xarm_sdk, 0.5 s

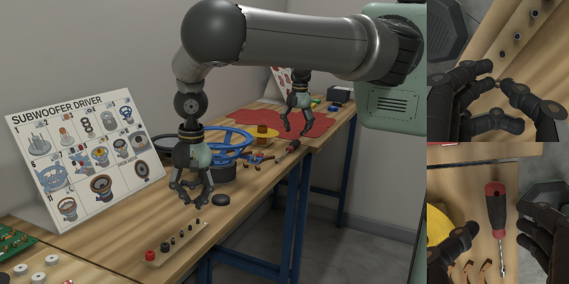R 400 -406 931, -1 0 -100, -100 2 1, 44, tips 0 -32 145, 23 30 147, 0 30 147, -23 30 146. L 436 303 933, -3 -1 -100, 87 50 -3, 5, tips 0 12 144, 23 -15 147, 0 -11 147, -23 20 108. Base. Camera -15 1076 1380, 43 -84 -32, -88 -47 3
right.set_servo_cartesian([400.1, -405.7, 930.8, 179.2, 0.2, -91.3])
right.set_gripper_position(294)
right.move_thumb(0.0, -31.6, 144.9)
right.move_index(23.0, 29.5, 146.7)
right.move_middle(0.0, 29.8, 146.9)
right.move_ring(-23.0, 29.9, 146.4)
left.set_servo_cartesian([436.0, 302.8, 932.7, -178.4, -0.2, 120.0])
left.set_gripper_position(34)
left.move_thumb(0.0, 11.8, 144.1)
left.move_index(23.0, -14.8, 146.6)
left.move_middle(0.0, -10.9, 146.9)
left.move_ring(-23.0, 20.5, 108.2)
base.move(0.0, 0.0, 0.0)

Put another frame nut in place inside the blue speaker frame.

right.set_servo_cartesian([400.8, -407.0, 929.9, 179.2, 0.3, -91.3])
right.set_gripper_position(298)
right.move_thumb(0.0, -32.2, 145.2)
right.move_index(23.0, 29.3, 146.7)
right.move_middle(0.0, 29.6, 146.8)
right.move_ring(-23.0, 29.5, 146.7)
left.set_servo_cartesian([475.3, 192.8, 1003.6, -178.9, -0.2, 125.4])
left.set_gripper_position(0)
left.move_thumb(0.0, 4.6, 141.3)
left.move_index(23.0, -14.5, 146.5)
left.move_middle(0.0, 1.0, 141.6)
left.move_ring(-23.0, 20.3, 107.9)
base.move(0.0, -0.1, 0.0)
